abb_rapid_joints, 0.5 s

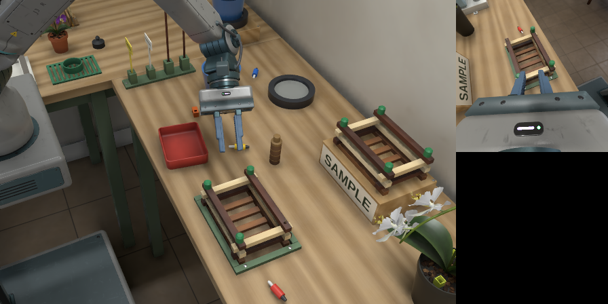R joints 29 41 22 108 -71 71 -32, 487 -264 121, -24 -72 -65, -94 34 -2, 26. Torso joints 539. Base. Camera 129 -933 828, 34 64 -69, 89 -46 1
MoveAbsJ [29.0,41.2,21.9,107.9,-70.7,70.8,-31.6], vmax, fine, tool0;
g_MoveTo 26.1;
Set_torso [538.7];
Set_base [0.0,0.0,0.0];

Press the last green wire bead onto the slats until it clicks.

MoveAbsJ [23.4,48.5,23.0,89.5,-51.5,85.8,-26.9], vmax, fine, tool0;
